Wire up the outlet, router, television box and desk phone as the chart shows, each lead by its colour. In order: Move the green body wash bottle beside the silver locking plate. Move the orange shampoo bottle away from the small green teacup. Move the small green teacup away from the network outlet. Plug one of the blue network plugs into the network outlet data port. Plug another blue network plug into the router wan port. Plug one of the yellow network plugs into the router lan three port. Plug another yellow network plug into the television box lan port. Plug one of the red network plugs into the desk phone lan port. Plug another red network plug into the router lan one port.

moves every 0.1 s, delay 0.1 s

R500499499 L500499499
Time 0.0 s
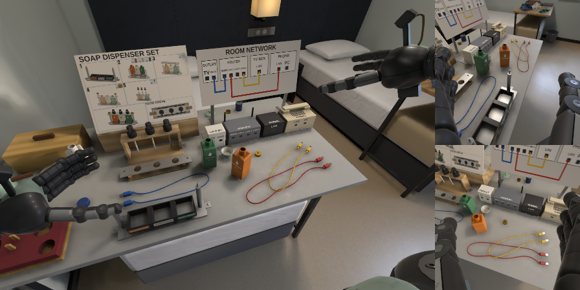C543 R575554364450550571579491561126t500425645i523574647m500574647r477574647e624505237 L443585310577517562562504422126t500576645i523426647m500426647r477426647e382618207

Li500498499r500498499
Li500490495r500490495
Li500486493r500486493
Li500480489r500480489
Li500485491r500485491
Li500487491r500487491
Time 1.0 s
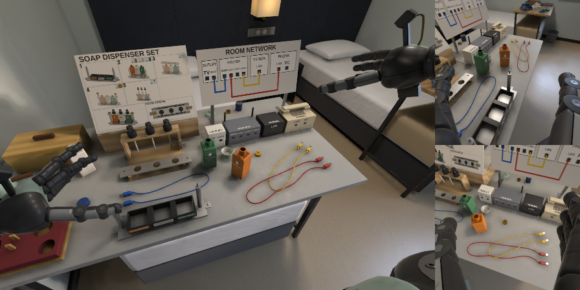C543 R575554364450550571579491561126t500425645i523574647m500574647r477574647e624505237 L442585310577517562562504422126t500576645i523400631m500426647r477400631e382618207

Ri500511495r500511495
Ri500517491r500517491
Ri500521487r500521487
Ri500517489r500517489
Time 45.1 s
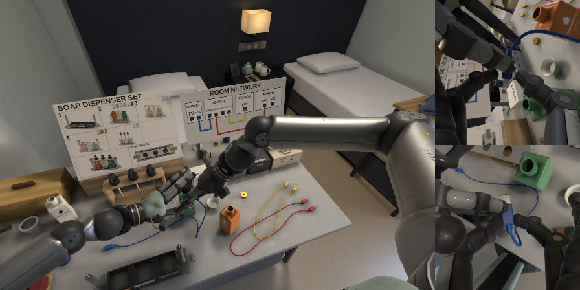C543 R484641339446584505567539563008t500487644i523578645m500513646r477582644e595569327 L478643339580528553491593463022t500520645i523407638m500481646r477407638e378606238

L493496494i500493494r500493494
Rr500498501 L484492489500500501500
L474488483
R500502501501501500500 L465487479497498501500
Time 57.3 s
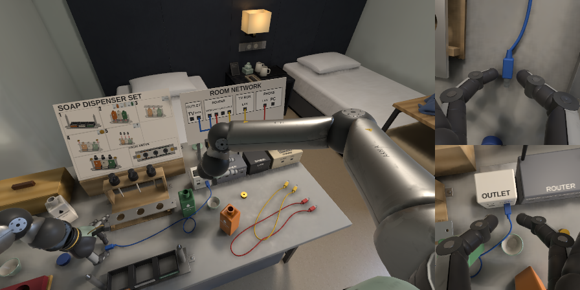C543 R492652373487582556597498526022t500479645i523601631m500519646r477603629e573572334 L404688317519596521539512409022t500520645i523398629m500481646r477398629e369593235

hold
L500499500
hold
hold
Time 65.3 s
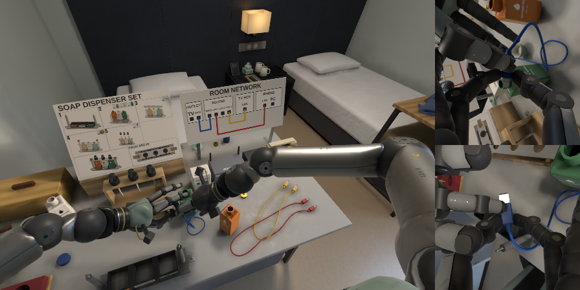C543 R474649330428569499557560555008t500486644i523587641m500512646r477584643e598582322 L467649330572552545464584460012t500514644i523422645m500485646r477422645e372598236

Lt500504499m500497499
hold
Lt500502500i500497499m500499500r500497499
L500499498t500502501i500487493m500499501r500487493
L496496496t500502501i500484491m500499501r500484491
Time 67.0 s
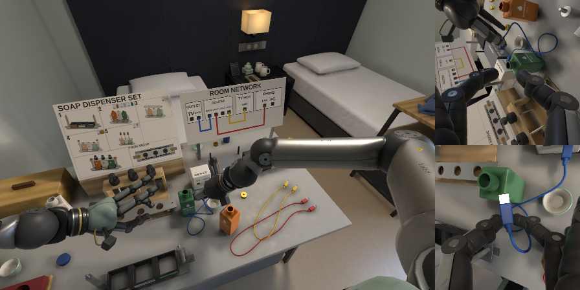C543 R489656350451583525582534546008t500486644i523587641m500512646r477583643e598578324 L452633321572552545464584460021t500520645i523400632m500481647r477400632e363585222

R528511534509513486500 L500499499
R527513534508513486500
R525514533508512486500
R520516530507510488500
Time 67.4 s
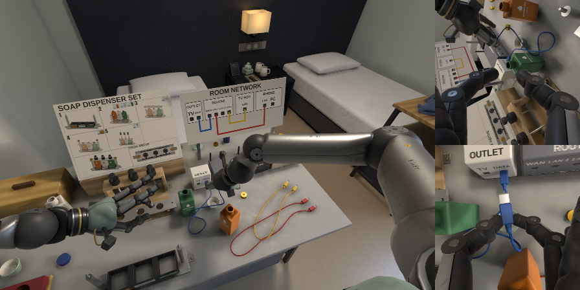C543 R502662366475587543594511532008t500486644i523587641m500512646r477583643e593578326 L452633321572552545464584460021t500520645i523400632m500481647r477400632e363585222

R513517524505507492500
R507514515503504495500
R503509508
R501504502
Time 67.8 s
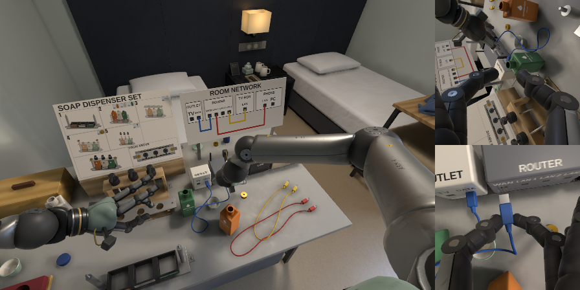C543 R507668375488586550597499524008t500486644i523587641m500512646r477583643e587580328 L452633321572552545464584460021t500520645i523400632m500481647r477400632e363585222

R501501500
hold
hold
R499501500
R499502502
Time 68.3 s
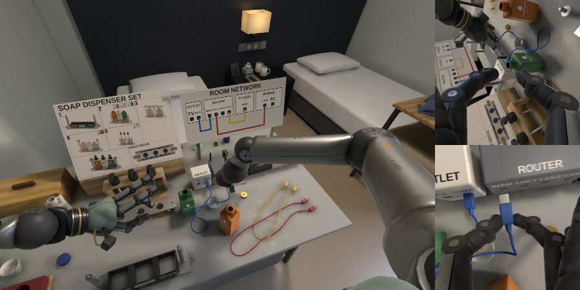C543 R507669376488586550597499524008t500486644i523587641m500512646r477583643e586581329 L452633321572552545464584460021t500520645i523400632m500481647r477400632e363585222

R498506504
R497510505499499500500
R498515504
R499517503
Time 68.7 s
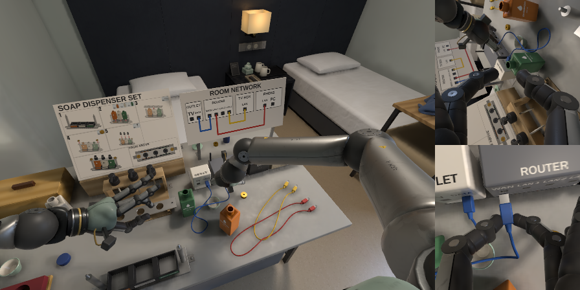C543 R506672378488586549597499525008t500486644i523587641m500512646r477583643e584582329 L452633321572552545464584460021t500520645i523400632m500481647r477400632e363585222

R500516501
R501512500
R500506502
R499501504
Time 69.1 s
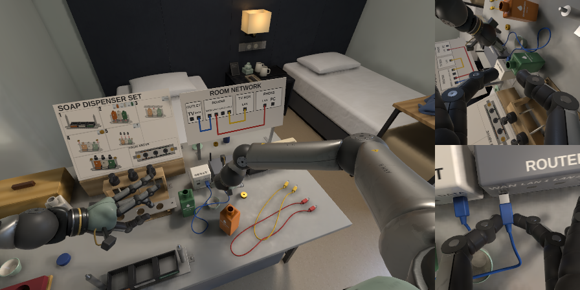C543 R506679379488587549597499525008t500486644i523587641m500512646r477583643e583585329 L452633321572552545464584460021t500520645i523400632m500481647r477400632e363585222

R498499504
R499499504
hold
R499498502
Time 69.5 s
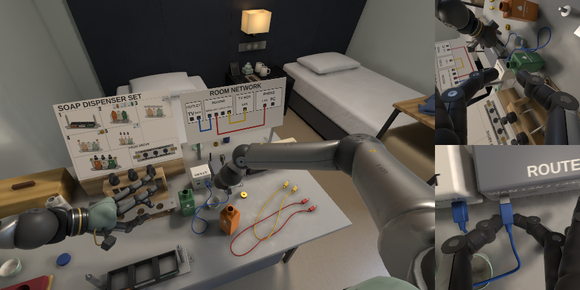C543 R505680381488587549597499525008t500487644i523587641m500512646r477583643e582585329 L452633321572552545464584460021t500520645i523400632m500481647r477400632e363585222

hold
hold
hold
R498498506
R497498510
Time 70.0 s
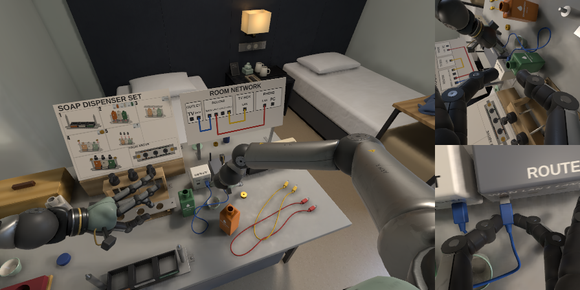C543 R505680381488587549597499525008t500487644i523587641m500512646r477583643e581585329 L452633321572552545464584460021t500520645i523400632m500481647r477400632e363585222

R496498509
R497497509
R497497510
R496497510
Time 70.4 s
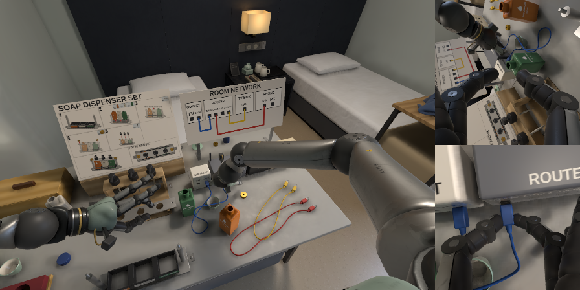C543 R504680383489587548597499526008t500487644i523587641m500512646r477583643e579585330 L452633321572552545464584460021t500520645i523400632m500481647r477400632e363585223

R497497509
R497496509
R497496510
R497496511
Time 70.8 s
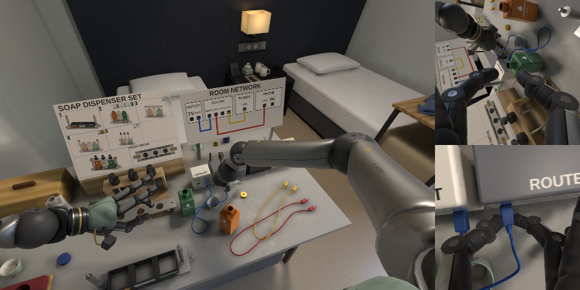C543 R504680384489587548597498526008t500487644i523587641m500513646r477583643e579585331 L452633321572552545464584460021t500520645i523400632m500481647r477400632e363585223

hold
R496496512
hold
hold
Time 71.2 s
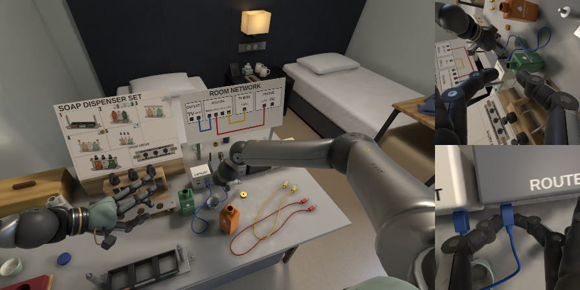C543 R504680385489587548597498526008t500487643i523588641m500513646r477583643e578585331 L452633321572552545464584460021t500520645i523400632m500481647r477400632e363585223

R500498500
R501496499
R501496499
R501496497
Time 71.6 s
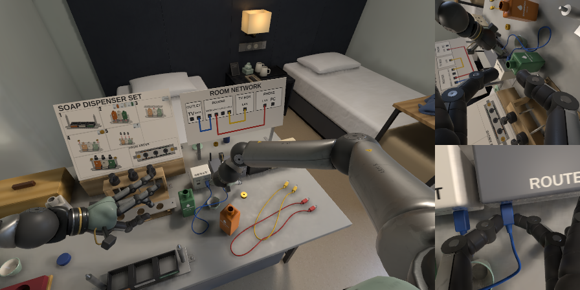C543 R504680383489587548597499525008t500487643i523588641m500513646r477583643e580585329 L452633321572552545464584460021t500520645i523400632m500481647r477400632e363585222

R501496497
hold
hold
Rt500521489m500467481r500499500
Rt500507497m500488495
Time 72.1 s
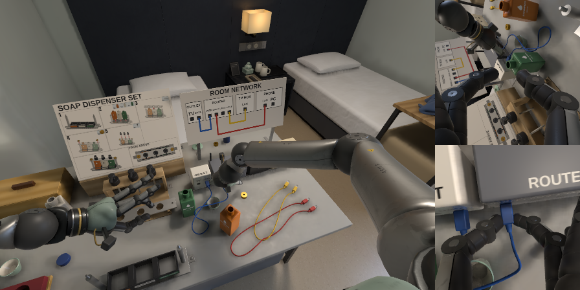C543 R505680382488586549597499525008t500487644i523588641m500512646r477583643e581585329 L452633320572552545464584460021t500520645i523400632m500481647r477400632e363585222

Rt500499500i500501500m500500501r500501500
Rm500501500r500501500
hold
Rt500500499m500500499
Rt500498500i500499501m500502499
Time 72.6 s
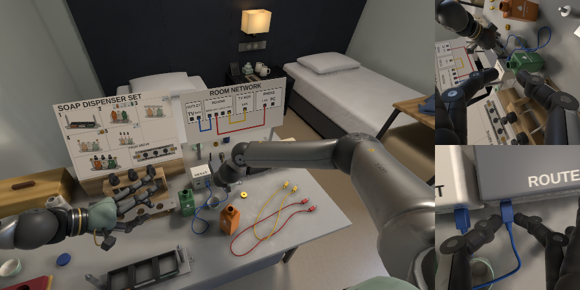C543 R504679382488586549597499525013t500485644i523588641m500515647r477583643e581585329 L452633320572552545464584460021t500520645i523400632m500481647r477400632e363585222

Rt500496500m500503499
hold
Ri500504497r500506496
R501498499i500510493r500510494
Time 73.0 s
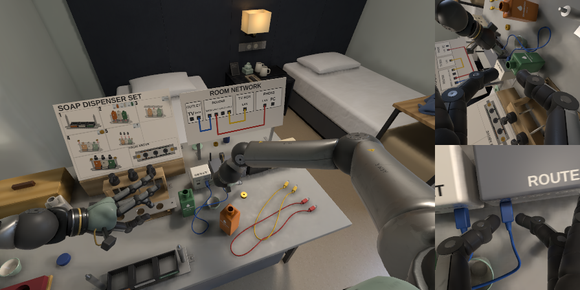C543 R505679382488586549597499525019t500481644i523587641m500518646r477583643e581585329 L452633321572552545464584460021t500520645i523400632m500481647r477400632e363585222

R501494497i500508494m500501500r500511493 L500502499500498499500
R502487494t500499501r500511492 L499504499499496498500
R503476489i500509492 L497505498497492495500
R504465485i500510492r500505496 L495504498496488493500
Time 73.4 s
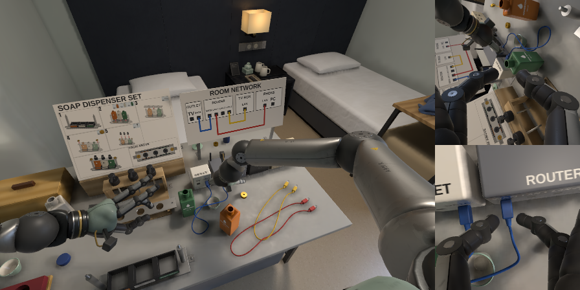C543 R505675381488586549597499525021t500480645i523593638m500519646r477594636e582584329 L451634321571551548468585458021t500520645i523400632m500481647r477400632e363586221

R504456482t500499500r500505496 L493505497495484491500
R504453479500499500500i500506495 L492504498495481490500
R501464473501494500500i500503497r500504497 L492504498494480489500
R499478468503488500500r500504496 L492503498494480489500
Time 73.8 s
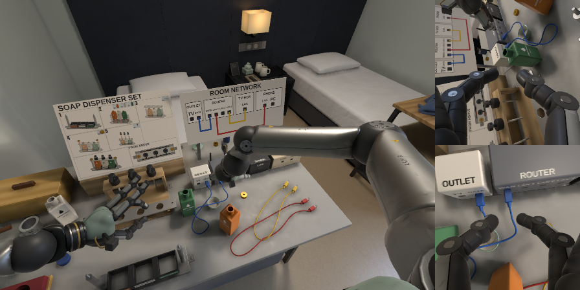C543 R506657373486586549596500527022t500479645i523601631m500519646r477599633e587577329 L448636321565546561492583446021t500520645i523400632m500481647r477400632e363587214

R498489473503488501500i500502498 L492503499494480489500
R499495482501492501500r500503497 L492502499494480489500
R499499492 L492502499494481490500
R500500497500499500500 L492502499494481490500
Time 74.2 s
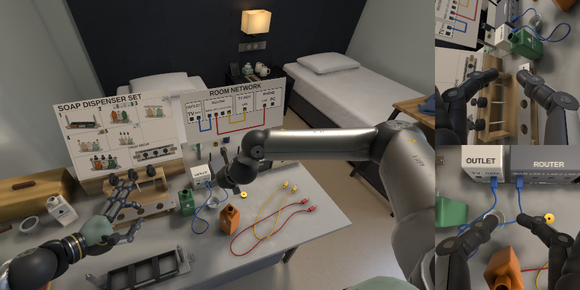C543 R505653363479584550591499540022t500479645i523600631m500519646r477602630e593575327 L444638321552543574523576440021t500520645i523400632m500481647r477400632e363588207

L494501499495483491500
L495500498496485492500
L497500498497490494500
L499500499498494497500
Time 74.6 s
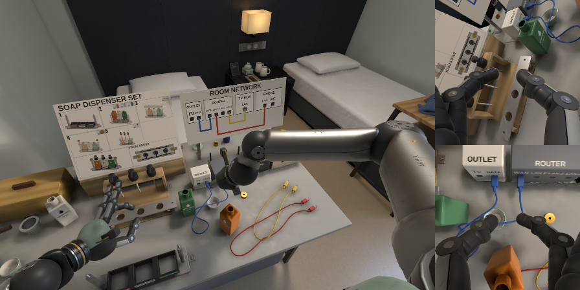C543 R505653363479584550591499541022t500479645i523601631m500519646r477602629e594575327 L441638321539543582546567442021t500520645i523400632m500481647r477400632e364590204

L500500500500497499500
hold
L500499499500500500500
hold
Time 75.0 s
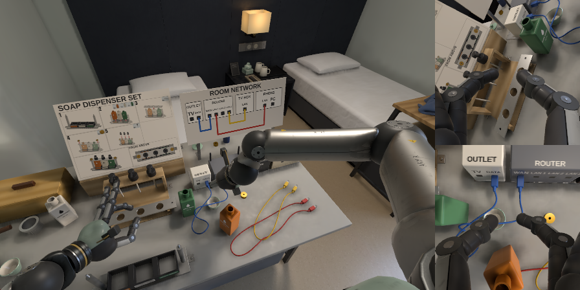C543 R505653363479584550591499541022t500479645i523601631m500519646r477602629e594575327 L440639321536543583550566444021t500520645i523400632m500481647r477400632e365591204

L501499499
R500499499
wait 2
L501500499
hold
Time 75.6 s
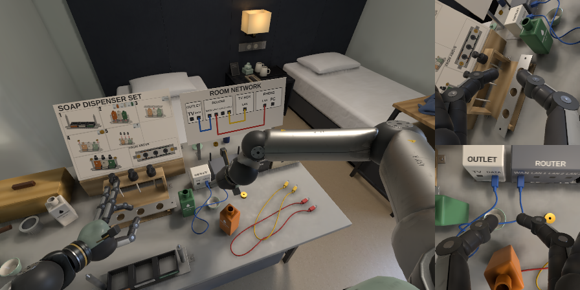C543 R505653363479584550591499541022t500479645i523601631m500519646r477602629e594575327 L440639321536543583550566444021t500520645i523400632m500481647r477400632e365591204

L501499499
hold
L501499499
B500498500
B500492500
B500483500
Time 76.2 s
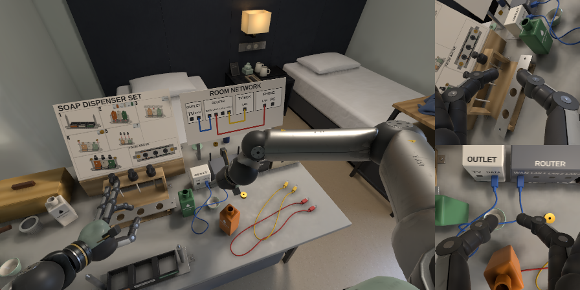C543 R505653363479584550591499541022t500479645i523601631m500519646r477602629e594575327 L441639321536543583550566444021t500520645i523400632m500481647r477400632e365591204

B499473500
B499464499
B500457499
B500450500
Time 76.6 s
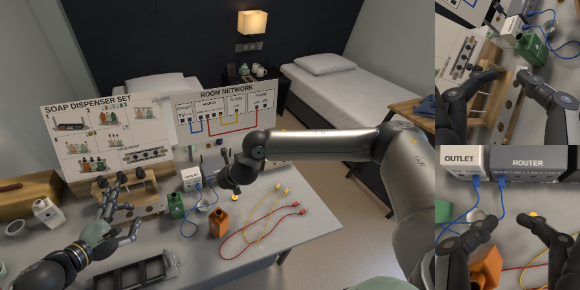C543 R506653363479584550591499541022t500479645i523601631m500519646r477602629e593575327 L441639321537543583550566444021t500520645i523400632m500481647r477400632e364591204

B499444500
B499439499
B499435499
B499433500
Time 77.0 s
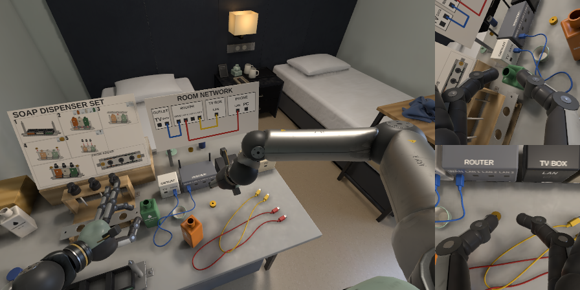C543 R505653363479584550591499541022t500479645i523601631m500519646r477602629e591575326 L441639321537543583550566444021t500520645i523400632m500481647r477400632e362591203

B499431499
B499430499
B499432499
B500434500
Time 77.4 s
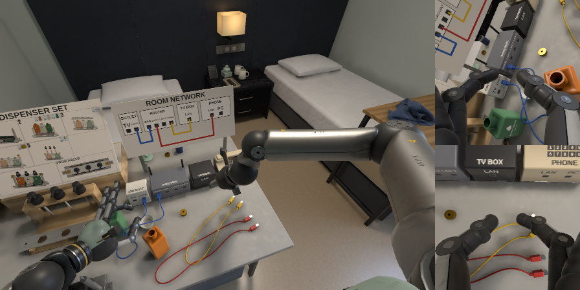C543 R505653363479584550591499541022t500479645i523601631m500519646r477602629e590575326 L441639321536543583550566444021t500520645i523400632m500481647r477400632e361591203

B500438500
B499443500
B499447499
B500454499
